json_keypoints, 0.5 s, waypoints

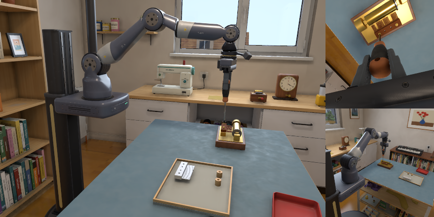R 697 44 240, 0 1 -100, -15 -99 -1, 31. Base. Camera 779 -1085 422, -31 92 -26, 95 32 2
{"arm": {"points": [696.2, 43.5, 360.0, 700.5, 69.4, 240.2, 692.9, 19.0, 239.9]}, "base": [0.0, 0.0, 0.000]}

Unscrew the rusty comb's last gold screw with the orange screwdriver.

{"arm": {"points": [696.6, 43.7, 365.4, 713.2, 58.3, 245.7, 681.6, 31.5, 245.2]}}
